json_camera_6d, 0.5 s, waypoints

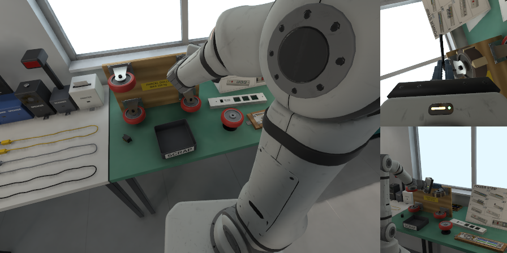R 29 -261 641, 21 -57 79, -20 77 61, 6. Camera 633, 0 -62 -78
{"arm": {"position": [0.029, -0.261, 0.641], "rotation": [0.955, 0.292, -0.048, -0.203, 0.765, 0.611], "gripper": 0.006}}

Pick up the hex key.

{"arm": {"position": [0.029, -0.256, 0.647], "rotation": [0.955, 0.293, -0.048, -0.204, 0.765, 0.610], "gripper": 0.000}}
